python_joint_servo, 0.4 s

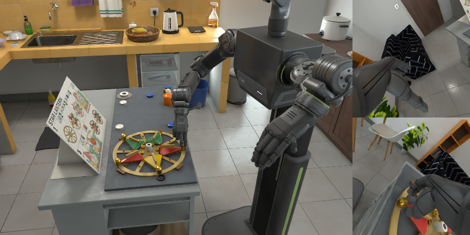R joints 4 54 -39 127 52 -54 -17, 335 -139 67, 0 0 -100, 42 91 0, 34, tips 12 16 104, 20 62 105, 5 64 105, -8 34 55, -18 33 49. L joints 56 119 -39 124 105 -61 16, 358 431 426, 0 0 -100, -100 0 0, 81, tips 13 10 103, 18 -89 104, 3 -90 105, -11 -90 102, -24 -88 86. Torso joints 852. Base. Camera 740 825 830, -31 -80 -52, -93 36 0
right.servo_j([0.073, 0.940, -0.681, 2.210, 0.914, -0.935, -0.302])
right.gripper.move(0.034)
right.move_thumb(0.012, 0.016, 0.104)
right.move_index(0.020, 0.062, 0.105)
right.move_middle(0.005, 0.064, 0.105)
right.move_ring(-0.008, 0.034, 0.055)
right.move_little(-0.018, 0.033, 0.049)
left.servo_j([0.970, 2.071, -0.674, 2.166, 1.829, -1.072, 0.283])
left.gripper.move(0.081)
left.move_thumb(0.013, 0.010, 0.103)
left.move_index(0.018, -0.089, 0.104)
left.move_middle(0.003, -0.090, 0.105)
left.move_ring(-0.011, -0.090, 0.102)
left.move_little(-0.024, -0.088, 0.086)
torso.move(0.852)
base.move(0.000, 0.000, 0.000)

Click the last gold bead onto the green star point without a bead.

right.servo_j([0.086, 0.960, -0.657, 2.257, 0.935, -0.972, -0.272])
right.gripper.move(0.039)
right.move_thumb(0.012, 0.014, 0.104)
right.move_index(0.020, 0.065, 0.105)
right.move_middle(0.005, 0.065, 0.105)
right.move_ring(-0.008, 0.034, 0.056)
left.servo_j([0.970, 2.071, -0.676, 2.167, 1.828, -1.071, 0.283])
